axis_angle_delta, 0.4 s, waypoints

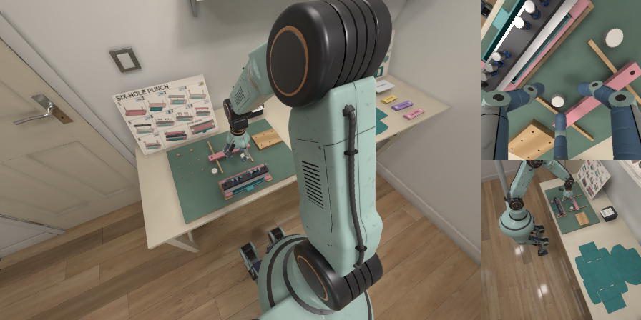R 430 -2 881, -2 0 -100, 97 23 -2, 53, tips 0 -34 146, 30 17 146, -30 17 147. Base. Head -26 56. Camera 39 179 1469, 50 -25 -83, -44 -90 0

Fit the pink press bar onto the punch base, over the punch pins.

position: 8.0 1.1 -2.7; rotation: 0.01 -0.01 -1.00 12.7; thumb: 0.0 0.0 0.0; index: 0.1 0.0 0.0; middle: -0.1 0.0 0.0
base: 0.0 0.0 0.0
